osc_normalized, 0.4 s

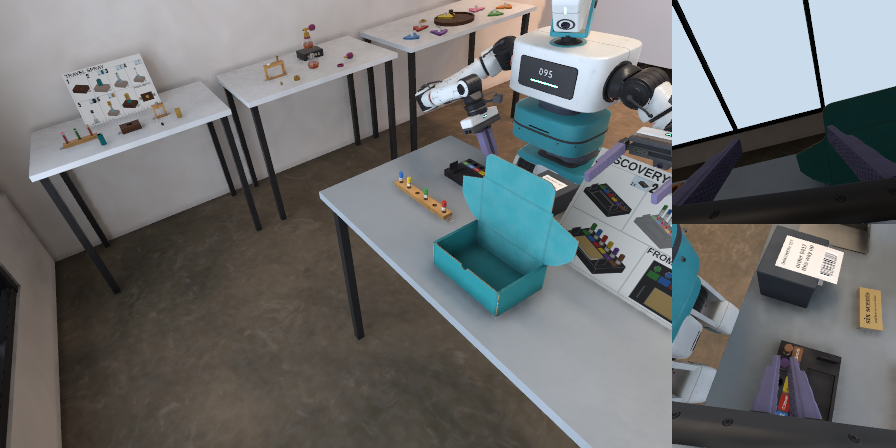R 308 -26 77, -5 45 -89, 99 11 0, 13. L 481 472 308, 97 3 -23, 0 -99 -12, 128. Base. Camera 1302 870 875, -31 -72 -61, -86 49 -14

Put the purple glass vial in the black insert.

[0.003, -0.006, -0.060, 0.000, 0.000, 0.000, 1.00, 0.000, 0.000, 0.000, 0.000, 0.000, 0.000, -1.00, 0.000, 0.000, 0.000]
